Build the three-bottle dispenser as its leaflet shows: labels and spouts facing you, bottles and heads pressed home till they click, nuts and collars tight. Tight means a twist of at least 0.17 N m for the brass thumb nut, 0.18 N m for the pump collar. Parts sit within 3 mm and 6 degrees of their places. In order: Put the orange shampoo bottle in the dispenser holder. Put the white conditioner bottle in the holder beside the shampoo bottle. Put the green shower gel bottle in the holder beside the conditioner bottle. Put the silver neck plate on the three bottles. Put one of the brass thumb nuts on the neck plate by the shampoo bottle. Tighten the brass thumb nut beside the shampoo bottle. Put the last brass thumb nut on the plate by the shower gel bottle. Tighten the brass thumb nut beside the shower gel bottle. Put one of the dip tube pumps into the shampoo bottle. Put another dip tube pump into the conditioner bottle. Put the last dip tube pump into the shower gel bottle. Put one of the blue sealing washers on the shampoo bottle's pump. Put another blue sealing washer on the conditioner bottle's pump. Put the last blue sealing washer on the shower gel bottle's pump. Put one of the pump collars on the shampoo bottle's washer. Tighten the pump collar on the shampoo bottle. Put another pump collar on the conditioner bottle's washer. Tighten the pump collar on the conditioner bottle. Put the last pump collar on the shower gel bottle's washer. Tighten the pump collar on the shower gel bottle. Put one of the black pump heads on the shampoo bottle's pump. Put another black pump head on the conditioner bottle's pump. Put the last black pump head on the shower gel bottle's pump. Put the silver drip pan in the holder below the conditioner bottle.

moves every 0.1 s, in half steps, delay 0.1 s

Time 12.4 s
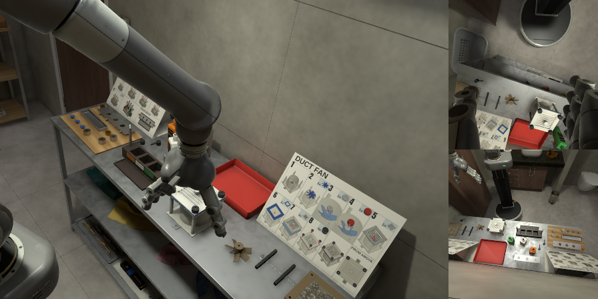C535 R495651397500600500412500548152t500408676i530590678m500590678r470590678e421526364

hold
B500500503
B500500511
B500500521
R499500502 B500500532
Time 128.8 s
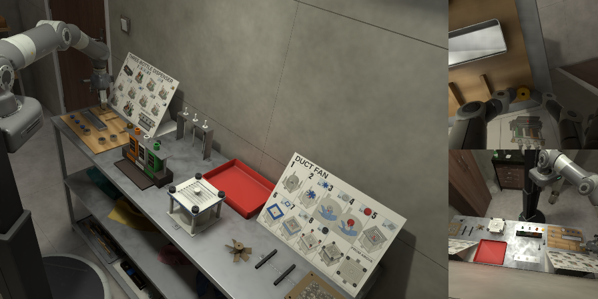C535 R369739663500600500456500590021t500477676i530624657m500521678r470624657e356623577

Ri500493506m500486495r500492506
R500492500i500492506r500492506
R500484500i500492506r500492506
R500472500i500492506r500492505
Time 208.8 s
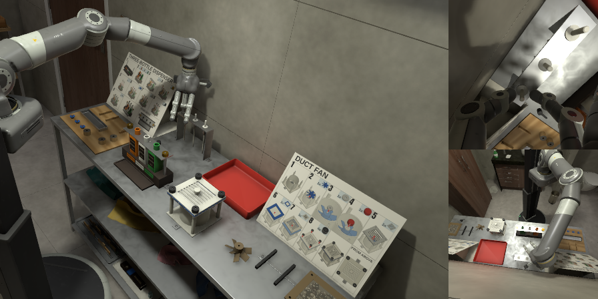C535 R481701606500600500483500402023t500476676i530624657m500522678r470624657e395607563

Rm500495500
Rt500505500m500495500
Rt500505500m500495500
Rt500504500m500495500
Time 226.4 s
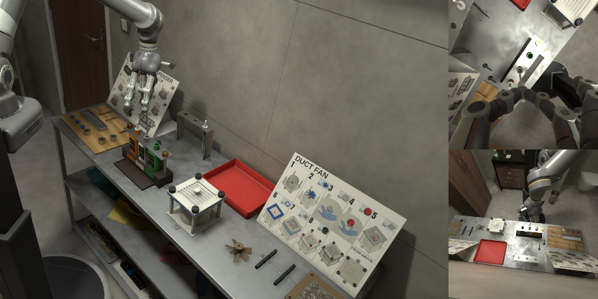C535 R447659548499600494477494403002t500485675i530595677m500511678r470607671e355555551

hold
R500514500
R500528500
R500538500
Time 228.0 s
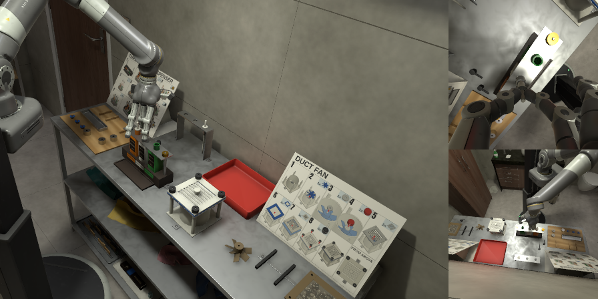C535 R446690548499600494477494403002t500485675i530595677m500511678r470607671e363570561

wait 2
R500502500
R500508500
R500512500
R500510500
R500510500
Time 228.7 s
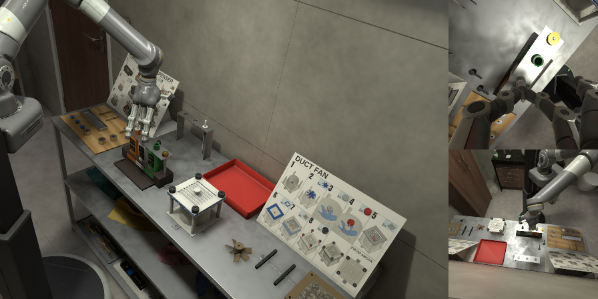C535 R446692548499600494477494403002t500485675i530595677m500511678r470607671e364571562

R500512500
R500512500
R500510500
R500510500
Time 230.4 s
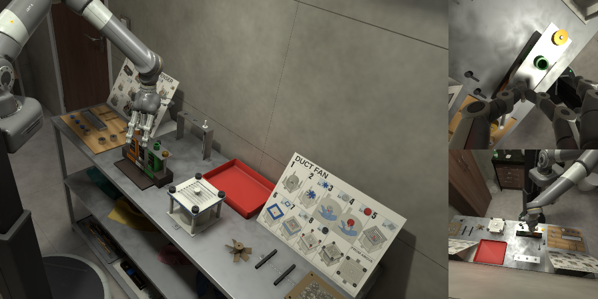C535 R447698549499600494477494403005t500484675i530595677m500512678r470607671e366575563

Rt500491500i500509496m500510500r500504497
Ri500517491r500511492
Rt500495501i500521487r500515489
Ri500517488r500513490
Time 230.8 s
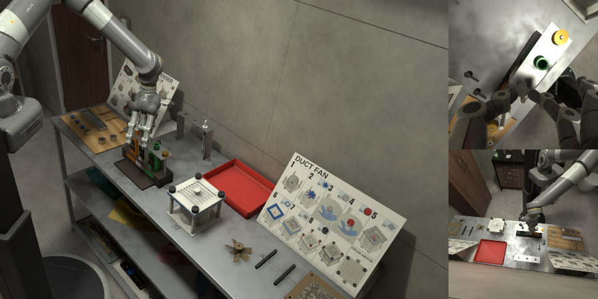C535 R447699548499600494477494403022t500476675i530606671m500521678r470613667e366575563

Ri500514489r500508493
Rr500505496
Ri500506495
hold
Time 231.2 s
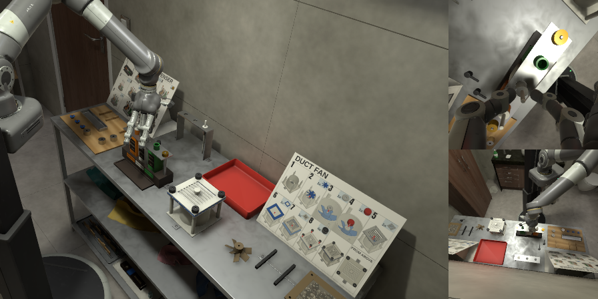C535 R447699548499600494477494403024t500475676i530622659m500523678r470624658e366575563

hold
R500478500
R503458502
R521450512
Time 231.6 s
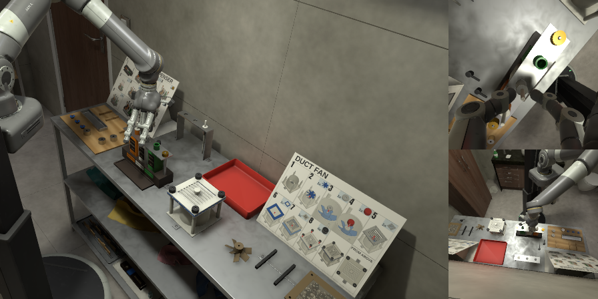C535 R447694549499600494477494403024t500475676i530625657m500523678r470625657e365572562

R546454526501500498500
R570474541
R584492549503500500500
R590502551
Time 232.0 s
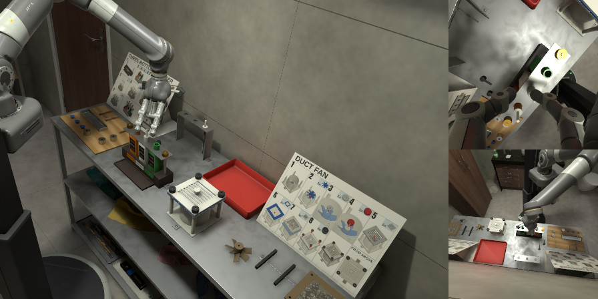C535 R461688557499600495477495403024t500475676i530625657m500523678r470625657e372575562

R590502551503500500500
R590502551506500499500e569552497
R588504553
R588504553504500498500
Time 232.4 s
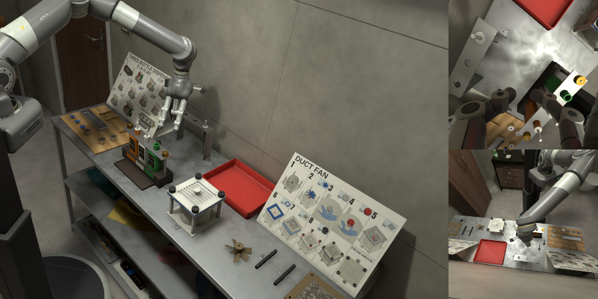C535 R480688568499600496477496403024t500475676i530625657m500523678r470625657e388587561

R588504553505500497500
R583504546507500498500
R576502543
R559502535
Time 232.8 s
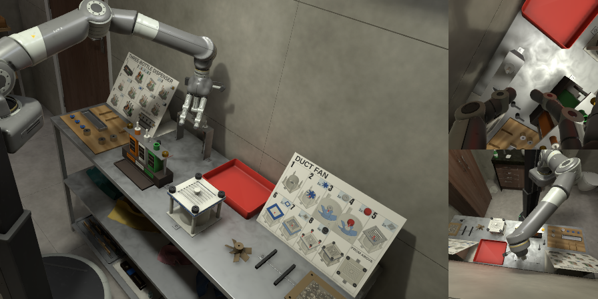C535 R498689579499600498477498403024t500475676i530625657m500523678r470624657e406600554

R541502525504500498500
R522500515
R506500505504500498500
hold
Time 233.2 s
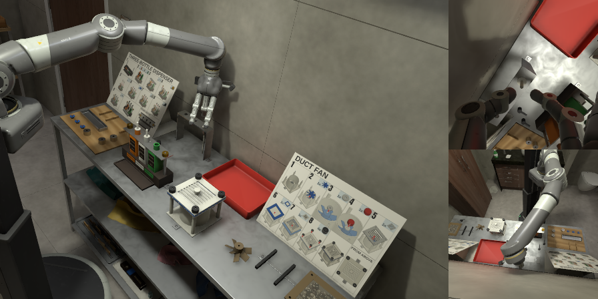C535 R504689582499600499477499403024t500475676i530625657m500523678r470624657e412605550

hold
hold
hold
R500516500
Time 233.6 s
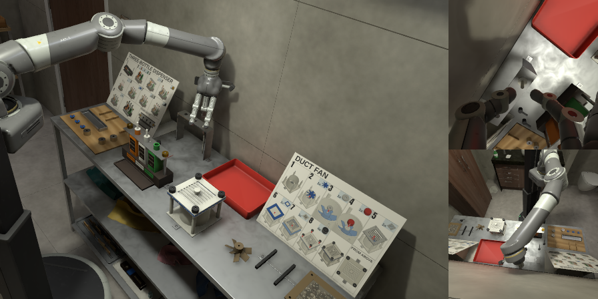C535 R504689582500600500477500403024t500475676i530625657m500523678r470624657e412605550

R500532500
R500542500
R500542500
R500534500
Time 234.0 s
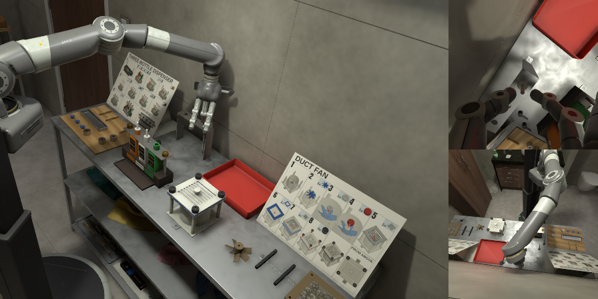C535 R504697582500600500477500403024t500475676i530625657m500523678r470624657e413609550

R500522500
R500512500
hold
hold
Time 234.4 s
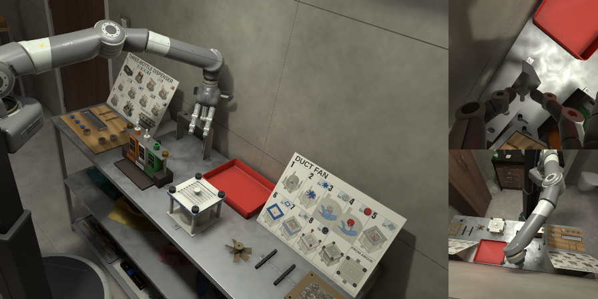C535 R504701582500600500477500403024t500475676i530625657m500523678r470624657e413611550

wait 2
Rt500505500m500495500
Rt500506500m500494500
Rt500506500
Rt500506500m500494500
Rt500506500m500494500
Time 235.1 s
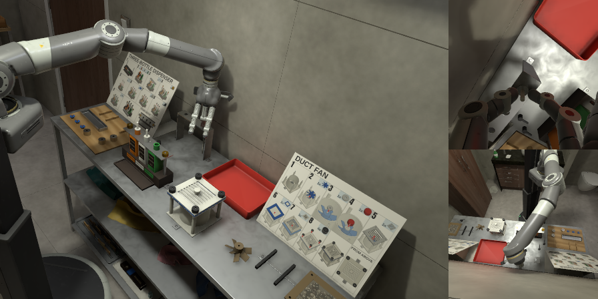C535 R504701583500600500477500403013t500481676i530625657m500517678r470624657e413611550

Rt500506500m500494500
Rt500506500m500494500
Rt500502499m500496498
Rt500505497i500498502m500491495r500498502
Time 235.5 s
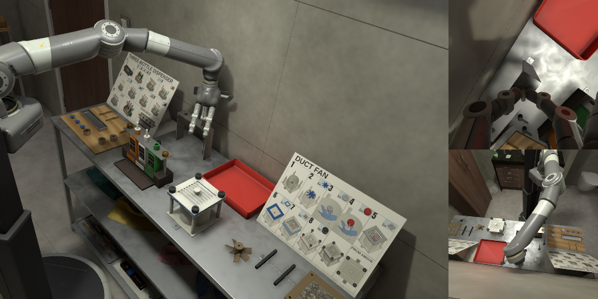C535 R504700583500600500477500403004t500485677i530625657m500513679r470624657e413611550

Rt500509496i500494506m500485493r500494505
Rt500510495i500492507m500485493r500491507
R498488499i500492506r500492507
R498474499i500492506m500485494r500492506
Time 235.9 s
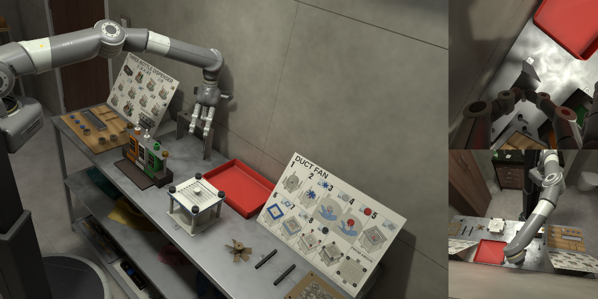C535 R504700582500600500477500403003t500486676i530619662m500512678r470617663e413610550

R500460500i500492506r500492506
R500448500i500492505r500492505
R500430500i500492505r500492505
R498418499
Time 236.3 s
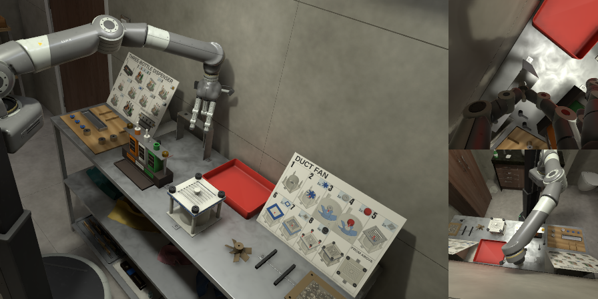C535 R504690582500600500477500403002t500486675i530608670m500512678r470608670e412604550

R498408499t500509497i500493504r500493504
R500406500
R500412500
R500424500i500496502r500497501
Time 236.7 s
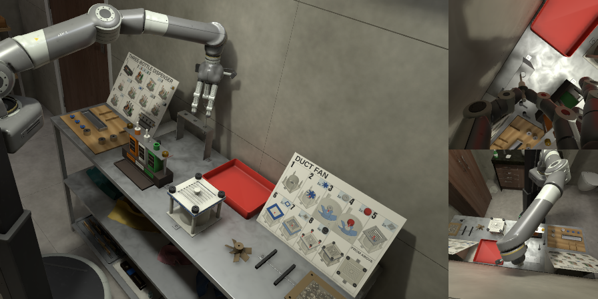C535 R504670582500600500477500403002t500486676i530601674m500512678r470601674e411595548

R501440498
R500460500r500497501
R500480500i500498501r500496502
hold
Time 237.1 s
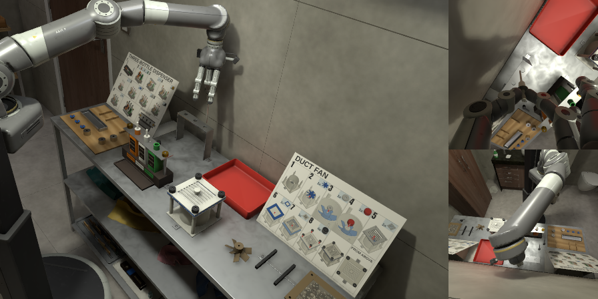C535 R504659582500600500477500403002t500486676i530598675m500512678r470598675e412592545

R500500500
hold
R497500498
R486500486e469484519
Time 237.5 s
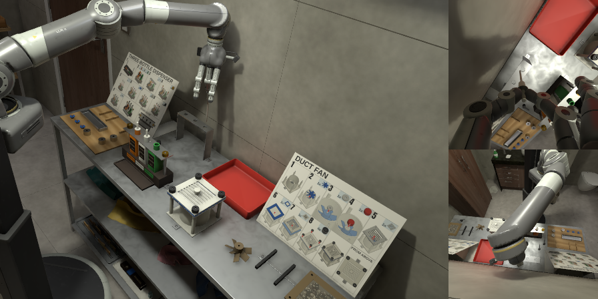C535 R504659582500600500477500403002t500486676i530597676m500512678r470595676e412592546

R470498471
R453498457497500500500
R441498445
R434500435494500501500
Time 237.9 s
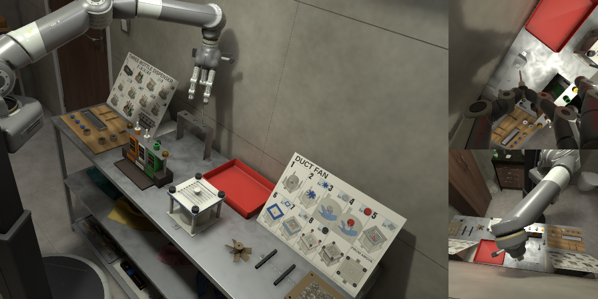C535 R496659575500600500477500403002t500486676i530597676m500512678r470595677e399581552

R428500430
R425500427493500502500
R423498426
R425498427495500503500
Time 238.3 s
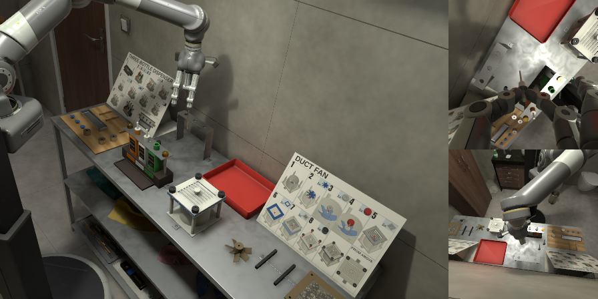C535 R481659559500600497477497403002t500486676i530597676m500512678r470595677e382568554

R427500428495500503500e441462497
R430500431493500502500
R436500436
R450500450496500502500
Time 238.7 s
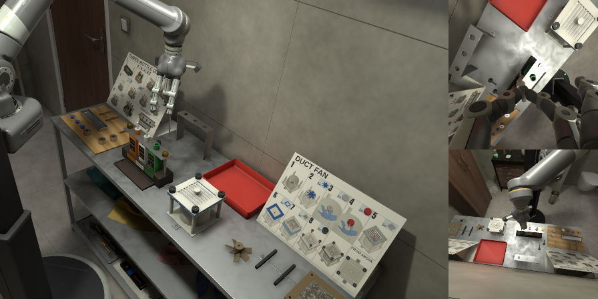C535 R465659544499600495477495403002t500486676i530597676m500512678r470595677e370560552

R465500464496500502500
R482500481
R494500495
hold
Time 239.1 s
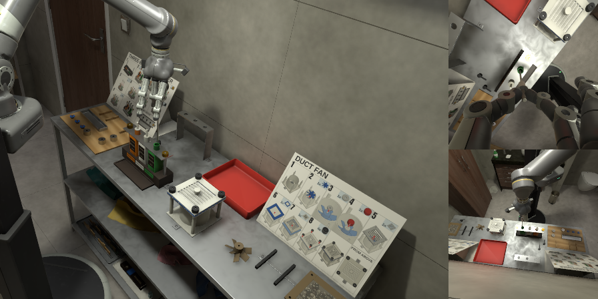C535 R458659537499600494477493403002t500486676i530597676m500512678r470595677e366557550

R500500500499500502500
hold
R500510500
R500524500
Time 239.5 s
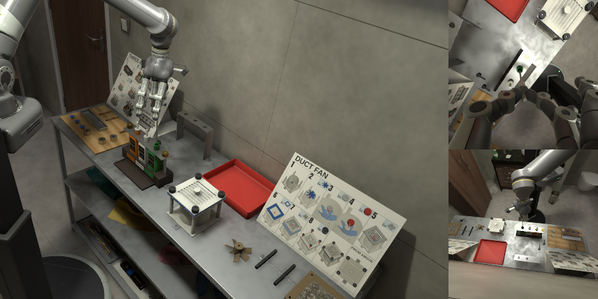C535 R458659537498600493477493403002t500486676i530597676m500512678r470595677e367558551

R500536500
R500544500
R500556500
R500568500
